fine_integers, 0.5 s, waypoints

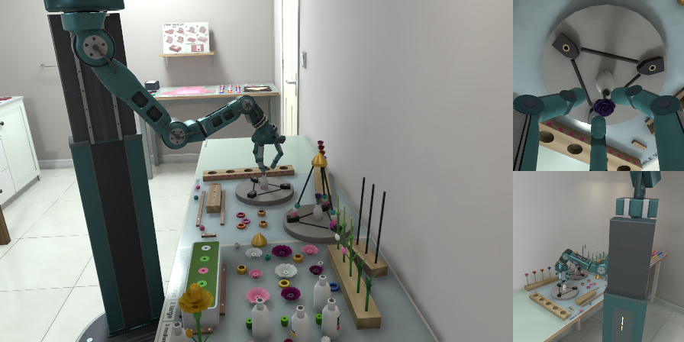R 82 522 108, 1 0 -100, -26 -96 0, 34, tips 0 -25 152, 22 13 152, -22 13 153. Base. Camera 1307 -66 620, -85 38 -36, 42 91 -3
8195,52177,10777,31119,-4196,134,3396,0,-2527,15205,2191,1265,15199,-2189,1264,15276,0,0,0

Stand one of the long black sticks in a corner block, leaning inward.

8648,51967,13777,31122,-4205,125,3353,0,-2537,15204,2189,1291,15194,-2203,1214,15280,1,0,2
